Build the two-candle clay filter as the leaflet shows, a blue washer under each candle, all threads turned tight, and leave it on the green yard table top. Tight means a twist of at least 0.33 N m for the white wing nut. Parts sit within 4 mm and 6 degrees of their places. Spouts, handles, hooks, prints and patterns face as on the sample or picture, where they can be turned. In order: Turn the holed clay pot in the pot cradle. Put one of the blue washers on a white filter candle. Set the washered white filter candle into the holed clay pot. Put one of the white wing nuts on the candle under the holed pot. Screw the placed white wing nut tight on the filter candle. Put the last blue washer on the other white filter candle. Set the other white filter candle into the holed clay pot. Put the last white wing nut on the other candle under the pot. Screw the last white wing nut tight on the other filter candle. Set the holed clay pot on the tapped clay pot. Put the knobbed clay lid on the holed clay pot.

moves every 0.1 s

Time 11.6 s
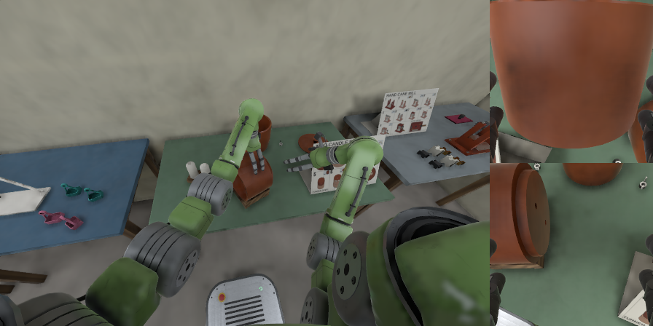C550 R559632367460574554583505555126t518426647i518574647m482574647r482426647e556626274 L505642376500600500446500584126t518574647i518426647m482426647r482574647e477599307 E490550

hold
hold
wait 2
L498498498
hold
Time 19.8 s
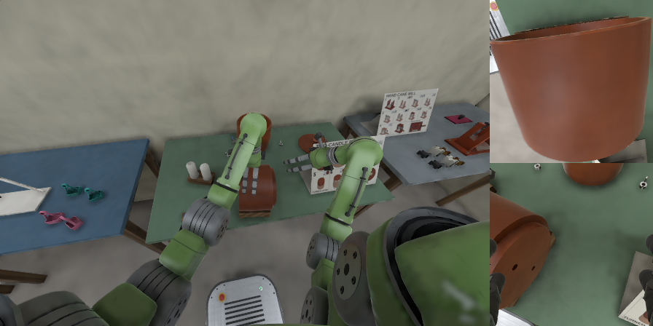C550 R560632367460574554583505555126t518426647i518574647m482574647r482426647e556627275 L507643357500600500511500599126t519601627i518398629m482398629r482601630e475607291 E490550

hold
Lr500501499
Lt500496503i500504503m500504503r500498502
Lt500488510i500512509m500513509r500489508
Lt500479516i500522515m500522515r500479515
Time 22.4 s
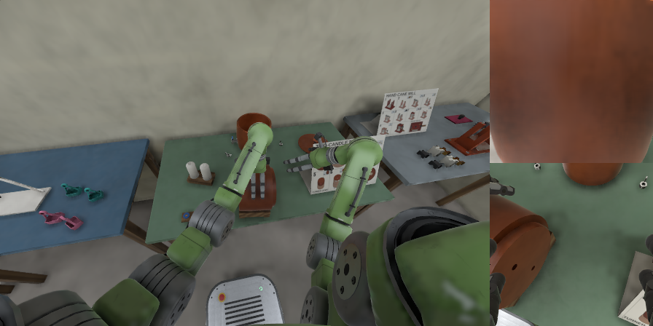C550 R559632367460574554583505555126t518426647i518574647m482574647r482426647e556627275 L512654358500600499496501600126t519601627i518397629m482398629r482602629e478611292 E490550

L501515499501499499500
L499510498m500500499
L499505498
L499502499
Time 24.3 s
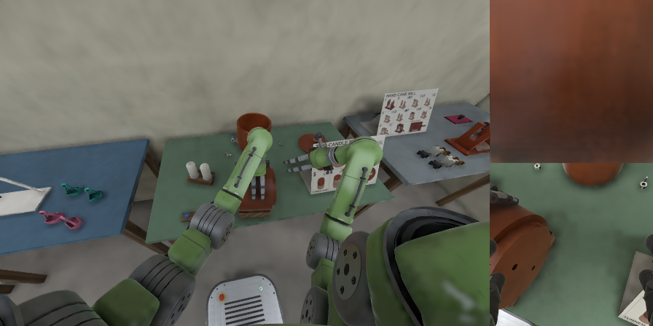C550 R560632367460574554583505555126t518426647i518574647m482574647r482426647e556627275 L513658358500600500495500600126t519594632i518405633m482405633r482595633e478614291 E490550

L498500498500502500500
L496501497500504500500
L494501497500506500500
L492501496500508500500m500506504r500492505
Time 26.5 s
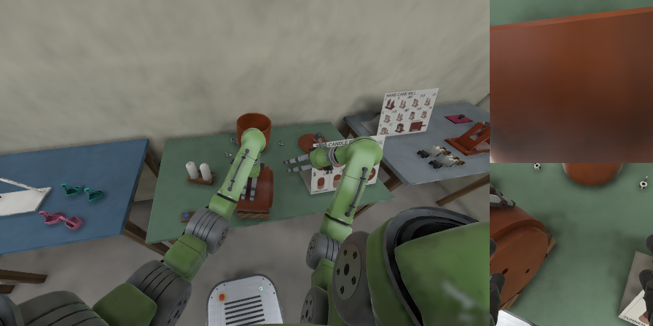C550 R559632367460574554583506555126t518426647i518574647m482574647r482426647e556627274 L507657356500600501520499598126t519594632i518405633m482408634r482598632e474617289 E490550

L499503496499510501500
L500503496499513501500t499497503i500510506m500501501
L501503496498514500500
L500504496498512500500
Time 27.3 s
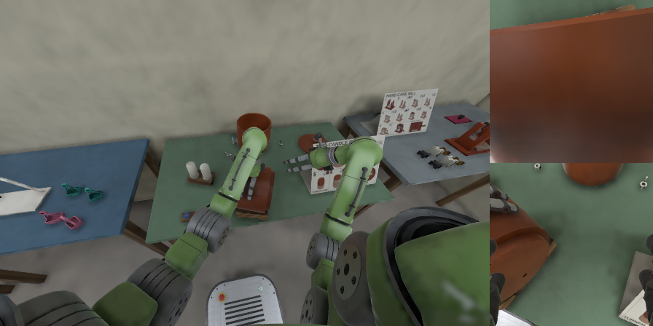C550 R560632367460574554583505555126t518426647i518574647m482574647r482426647e556627275 L508657357500600501534499594126t518594633i518405633m482408634r482598632e475617290 E490550

L499506496498504500500
L499506496498500500500t500497502i500511507r500485509
L500505496499496500500
L500505497499493500500
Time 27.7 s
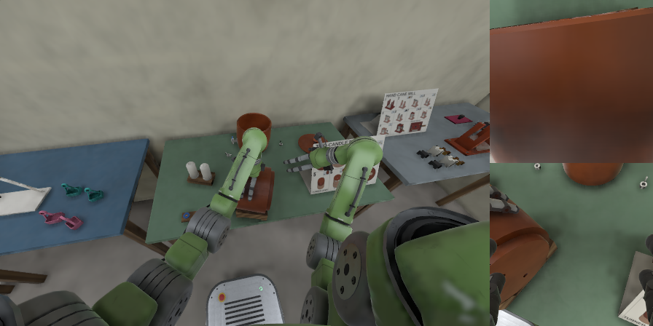C550 R560632367460574554583505555126t518426647i518574647m482574647r482426647e556627275 L508657356500600501531499595126t518594633i518405633m482408635r482597632e475617289 E490550

L500503497499493500500t500497501i500510506m500506504
hold
L500503498499498500500m500507504
hold
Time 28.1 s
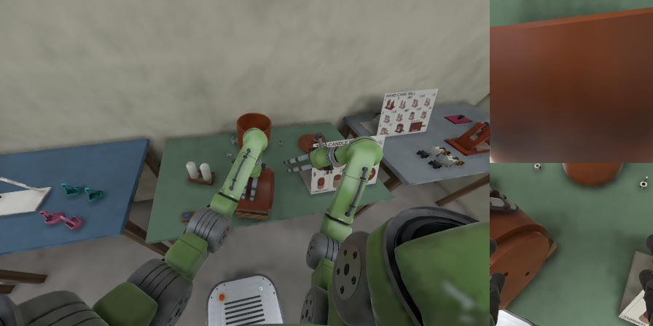C550 R560632368460574554583505555126t518426647i518574647m482574647r482426647e557627275 L509658356500600500524500597126t518594633i518404633m482408635r482597632e475616290 E490550

hold
Lt500499501i500508505m500505503r500490506
L499502497i500503502m500502501r500497502
Lt500501500i500499500m500499500r500501500
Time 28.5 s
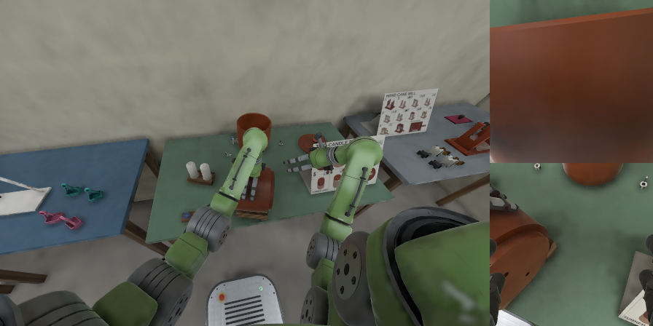C550 R560632367460574554583505555126t518426647i518574647m482574647r482426647e556627275 L509658356500600500524500597126t518594633i518404633m482408635r482597632e475616290 E490550

Lt500501498i500498499m500498499r500502499
Lt500502498i500498499m500497499r500502499
Lt500502498i500497498m500497498r500502499
Lt500504497i500495497m500495497r500502498
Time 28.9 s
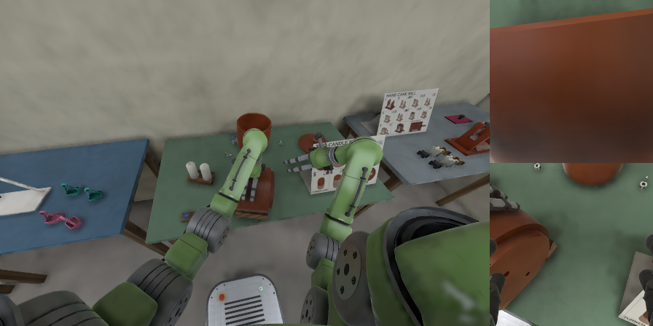C550 R560632367460574554583505555126t518426647i518574647m482574647r482426647e556627274 L508658356500600500524500597126t518597630i518401631m482404633r482602629e475617289 E490550

hold
L499498499r500501499
hold
Lt500499500
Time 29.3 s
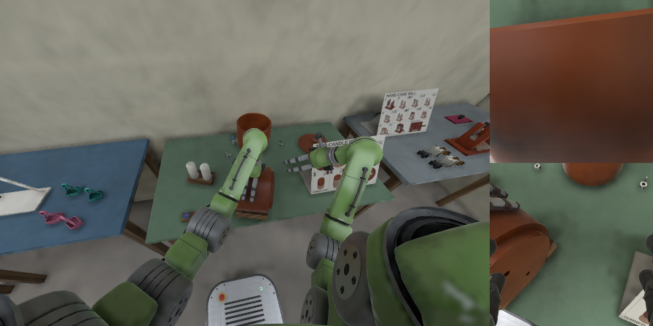C550 R560632367460574554583505555126t518426647i518574647m482574647r482426647e556627275 L508658356500600500524500597126t518600628i518397629m482401631r482602629e475616289 E490550

L499497499t500500501m500497498r500501499
L500493499500499500500t500501500
L501486499500496500500t500501499
L502480499500494500500t500501499
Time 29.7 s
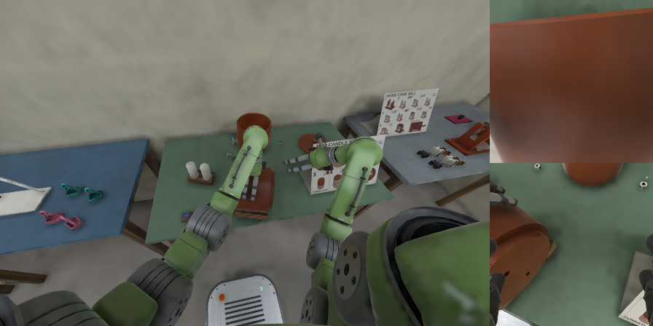C550 R560632367460574554583505555126t518426647i518574647m482574647r482426647e556627275 L509655356500600500522500598126t518600628i518397629m482398629r482602629e476615290 E490550

L503475499500493500500
L504473499500492500500
L503476499500493500500
L502481499500495500500
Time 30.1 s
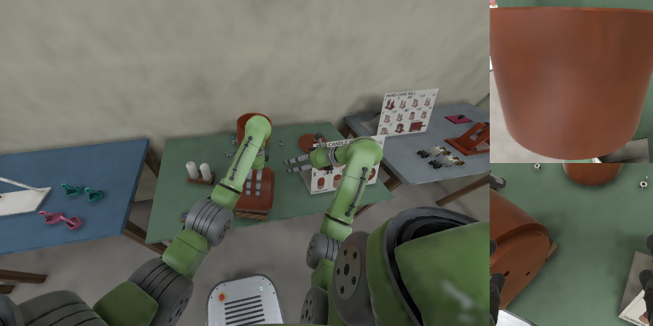C550 R560632367460574554583505555126t518426647i518574647m482574647r482426647e556627275 L510645356500600500510500599126t518601627i518397629m482398629r482602629e477607291 E490550

L501489499
L500496499500499500500
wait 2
Lr500501500
Lt500496503i500504503m500504503r500497503
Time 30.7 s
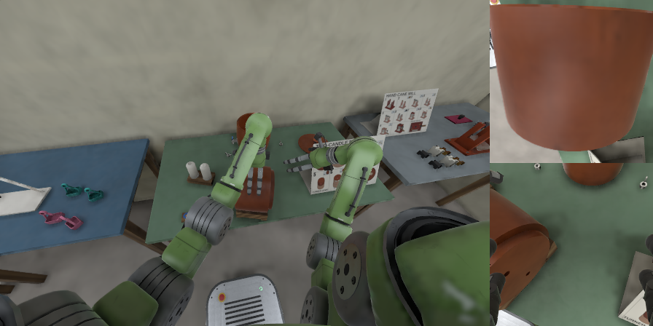C550 R560632367460574554583505555126t518426647i518574647m482574647r482426647e556627275 L511643356500600500509500600126t518601627i518397629m482398629r482602629e477605292 E490550

Lt500488511i500513510m500513510r500487510
Lt500479516i500522515m500522515r500477515
Lt500478515i500524514m500524514r500476514
Lt500484510i500518510m500518510
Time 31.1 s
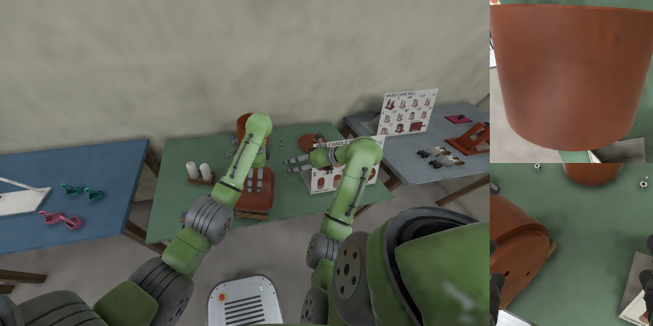C550 R560632367460574554583505555126t518426647i518574647m482574647r482426647e556627275 L511643357500600500509500600126t518582642i518416642m482417642r482583642e477605292 E490550

Lr500491505
Li500504502r500496502
Lt500499500
hold
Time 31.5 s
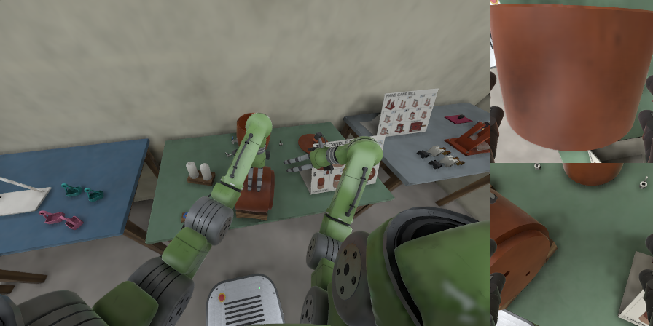C550 R560632367460574554583505555126t518426647i518574647m482574647r482426647e556627275 L511643357500600500509500600126t518574647i518426647m482426647r482574647e477605292 E490550

hold
hold
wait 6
R495499499500499499500t500503500i500498500m500498500r500502500 L496497501500496499500t500497500i500503500m500503500r500497500
R490499499500498499500t500508500i500492500m500492500r500508500e499501501 L492496504499492497500t500492500i500508500m500508500r500492500e494492503
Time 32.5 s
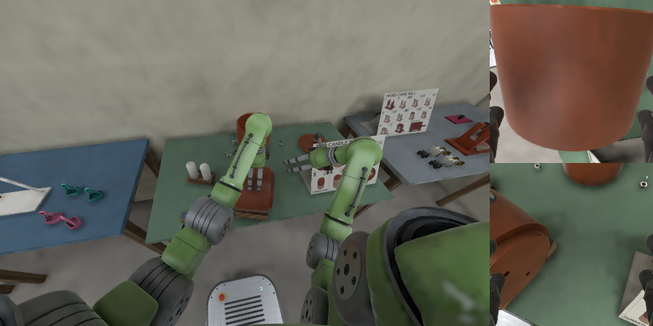C550 R559632367460574553583505555126t518427647i518573647m482573647r482427647e556627275 L510643357500600500507500600126t518573647i518427647m482427647r482573647e477605292 E490550

R485499499500496499500t500512500i500488500m500488500r500512500 L488495506498487495500t500488500i500511500m500511500r500488500
R482498500500495499500t500510500i500489500m500489500r500511500 L485494508497484495500t500489500i500511500m500510500r500489500
R480499500500495499500t500508500i500489500m500489500r500511500 L484494508497482495500t500492499i500510499m500510499r500489499
R480499500501495499500t500506500i500489500m500489500r500511500 L483493509497481494500t500494500i500510500m500510500r500489500
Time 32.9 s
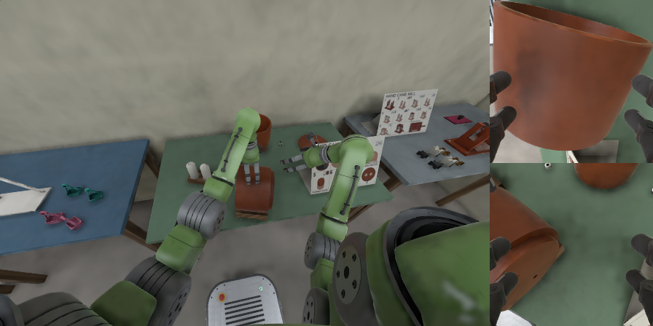C550 R552633368458575551580504560104t518440647i518560647m482560647r482440647e555627275 L506641360508600497485504599103t518559647i518441647m482440647r482559647e473602294 E490550

R480499499501495499500t500505500i500489500m500489500r500511500 L483495508497481494500t500495500i500511500m500510500r500489500
R480498498500495499500t500505500i500489500m500489500r500511500 L483495508497482494500t500494500i500511500m500511500r500488500
R480498498500495499500t500507499i500489496m500489496r500511496 L483496508497482495500t500493500i500511500m500511500r500488500
R480498498501494499500t500508499i500489492m500489492r500511492 L483495508497481495500t500492500i500511500m500511500r500488500
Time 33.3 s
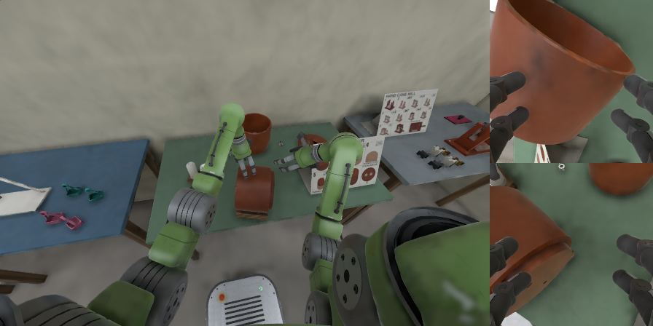C550 R544633368455576548575503566082t518447647i518546646m482546646r482454646e553627275 L499640364517598495460511591083t518552646i518453647m482453647r482545647e467600296 E490550

R480498498501494499500t500509500i500488487m500488487r500512487 L482497508496481495500t500492500i500512500m500511500r500489500
R479499497500495499500t500509496i500488487m500488487r500512487 L482498507496481495500t500492500i500505500m500505500r500495500
R479499497500495499500t500509493i500496493m500496493r500504493 L483498507497481495500t500492500i500505500m500505500r500496500
R479499497501495499500t500509490i500497496m500497496r500503496 L483498507497482495500t500491500i500503500m500504500
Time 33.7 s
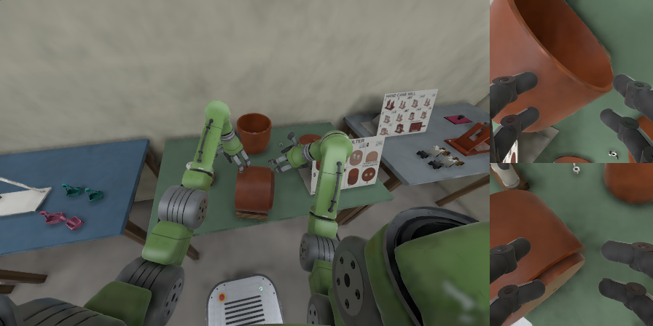C550 R537632367453576545570501571058t518458644i518532633m482532633r482468633e551627276 L493639367524597496440519578065t518543647i518462647m482462647r482536647e461598297 E490550

R479499496501495499500t500511487i500498498m500498498r500502498 L484499506496482495500t500497500i500507499m500507499r500493499
R478499496500495500500t500510494i500496498m500496498r500504498 L485499506496482495500t500486497i500524494m500524494r500477494
R477499496500495500500t500510499i500484494m500484494r500516494 L486499506496481495500t500497500i500500499m500501500r500501500
R476500495501495499500t500497501i500499500m500499500r500501500 L486500506496481495500i500494501m500495501
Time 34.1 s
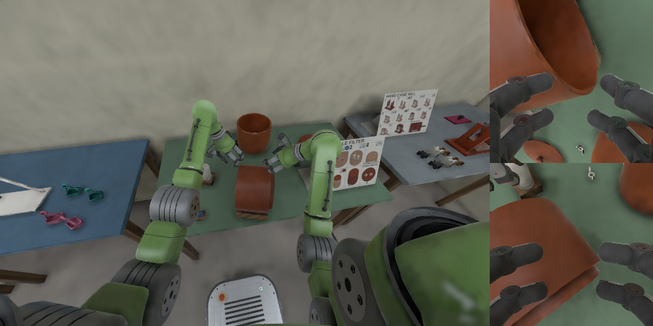C550 R527632366451576542564500576038t518472634i518526629m482526629r482474629e549627276 L486638371533594498422529555037t518531645i518478644m482477644r482522644e457597298 E490550

R476500495501495499500t500498497 L487501505496481495500
R477500495500495499500t500499497 L487501505496482495500
R476500495500495499500t500502497e495502503 L487501505496482495500
R476501494501495499500e495504503 L488501505496481495500e491499499
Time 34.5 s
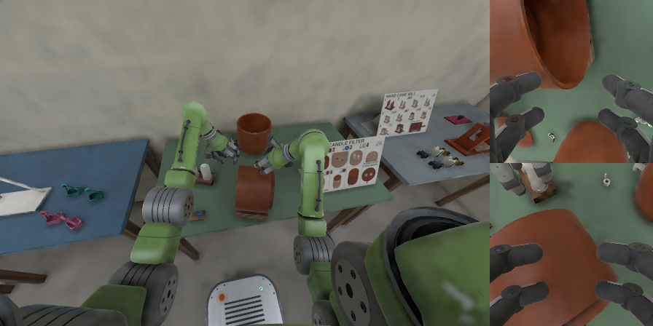C550 R517632364449577539559498581041t518471631i518528630m482528630r482472630e547627276 L481639374540592502412537530053t518534647i518466647m482466647r482535647e452598297 E490550

R476502494501495499500 L488501505496481495500
R476501494501495500500 L489500505496482495500
R476502493500495500500 L489501504495482495500
R476502493500495499500 L489501505495482495500
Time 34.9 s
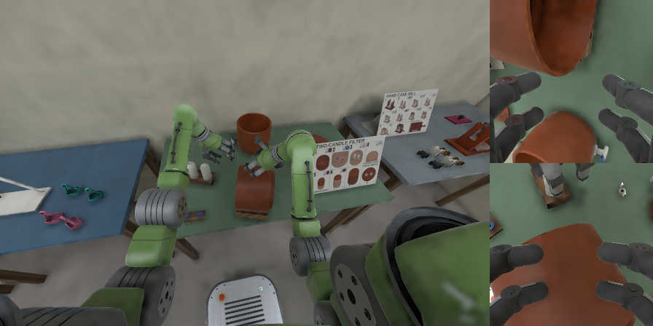C550 R507633362447577536553497585041t518471630i518528630m482528630r482472630e545628275 L477639377545589508411545503053t518534647i518465647m482466647r482535647e449598296 E490550

R476502493501495499500 L489501505496481495500
R476502492501495499500 L489501505496481495500
R476503492501496500500 L490500505495482495500
R477503492501496500500 L489500505495482495500
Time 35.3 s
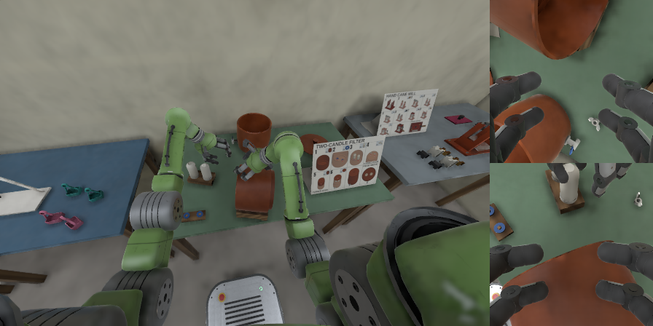C550 R497635359446578533547495588041t518471630i518528630m482528630r482472630e543628275 L473640380549586514417551476053t518534647i518465647m482466647r482535647e446598295 E490550

R477503492501495499500 L489501505495482495500
R476502492501495499500 L490501505496481495500
R476504491500495499500 L490500505496481495500e495506496
R477505491500495499500e496501502 L489500505495482495500e495506498
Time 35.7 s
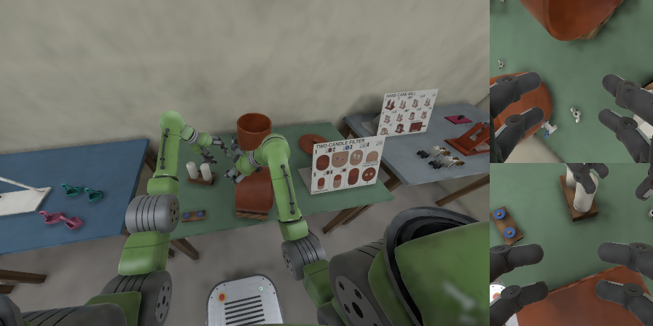C550 R487636356445578530541494591041t518471630i518528630m482528630r482472630e540629275 L468640383550584522431554452053t518534647i518465647m482466647r482535647e444599293 E490550

R478506491500496500500e494504502 L489501505495482495500e497502501
R478507491500496500500e497503501 L489501505496482495500e496503497
R480511490500496499500 L490501504496482494500
R481512490500496499500 L491499505496482494500
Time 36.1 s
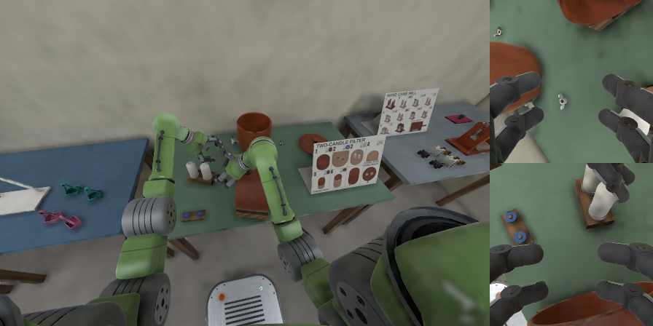C550 R477639353444579526535494593041t518471630i518528630m482528630r482472630e538629275 L464640386550582529451555432053t518534647i518465647m482466647r482535647e442600291 E490550

R482516491500496499500 L491500504495481495500
R483517491499496499500 L491500504495481495500
R485518491499496499500 L492500503496482495500
R485519491499496499500 L493500502496482495500
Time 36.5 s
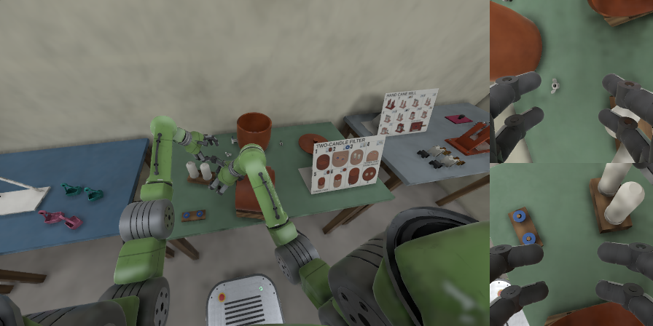C550 R470646349445580522529494595041t518471630i518528630m482528630r482472630e536631274 L460640388547580537475552418053t518534647i518465647m482466647r482535647e442601289 E490550

R485519492499496500500 L493500502496482495500
R485520492498496499500 L494500502496481494500
R486519492499497499500 L494501502495481494500
R485519492499497499500 L494501501495482495500
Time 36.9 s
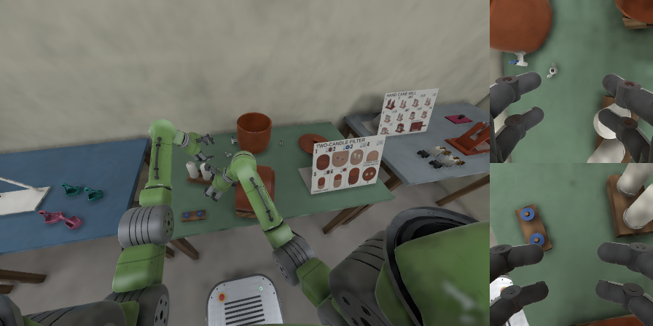C550 R464655346445581517524496597041t518471630i518528630m482528630r482472630e535632273 L457640390543579544503547412053t518534647i518465647m482466647r482535647e442602286 E490550

R485519492499497499500 L495502501496482495500
R484519492499496499500 L496502501496482494500
R485519492499496499500 L495502500496482494500
R485519492499497499500 L495502500496482495500
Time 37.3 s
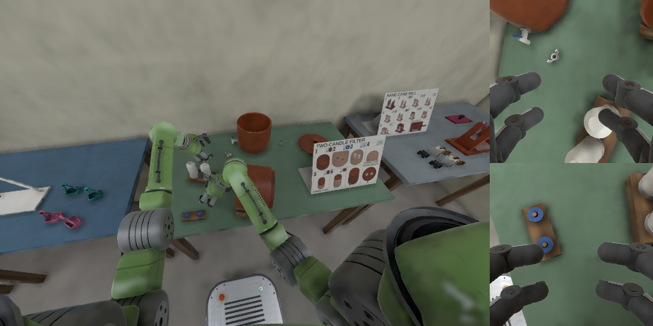C550 R457663343445583513519497598041t518471630i518528630m482528630r482472630e533634274 L454642390537579549530540413053t518534647i518465647m482466647r482535647e442603284 E490550

R485519492499497500500 L495502500497481495500
R485518492499497500500 L495502500497481494500
R485518492499497499500 L495502499496481494500
R484518492499496499500 L495502499496482494500
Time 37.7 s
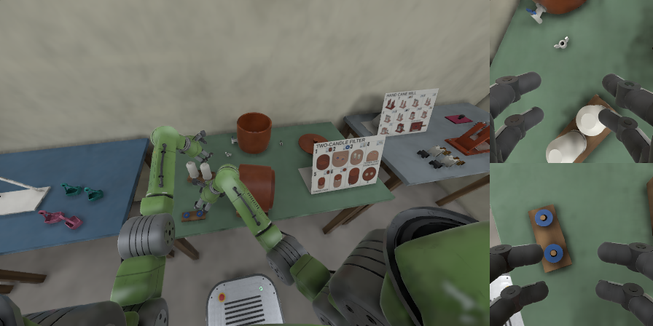C550 R450671340446584509514499599041t518471630i518528630m482528630r482472630e531635274 L452643391529579554556532423053t518534647i518465647m482466647r482535647e444604281 E490550

R485519492500496499500 L495503499497482494500
R485519491500497499500 L495503500497482494500
R485518491499497499500 L496502499497482495500
R486517491499497499500 L496502499497483495500
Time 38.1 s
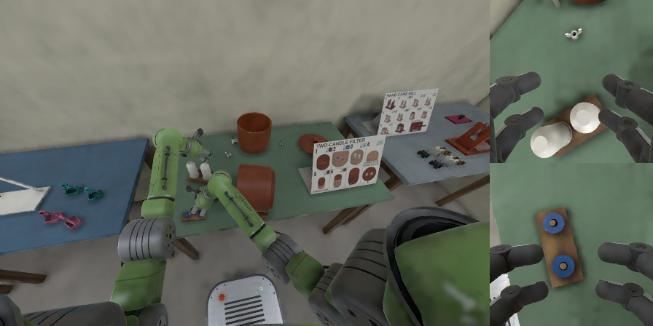C550 R444680337447585505509499600041t518471630i518528630m482528630r482472630e528635275 L449644391522579557576523439053t518534647i518465647m482466647r482535647e445604279 E490550

R489514493 L497502499498485496500
R492510495500498500500 L498501499499489497500
R496505497 L499500499499494498500
hold
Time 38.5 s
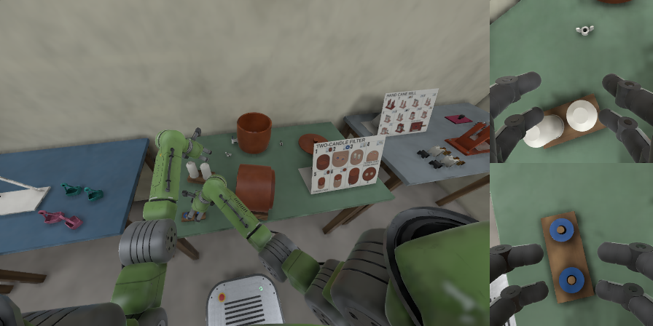C550 R440684335448585503506500600041t518471630i518528630m482528630r482472630e526635276 L448645391516580558586517452053t518534647i518465647m482466647r482535647e445604278 E490550

hold
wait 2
R501499499
L502500499
hold
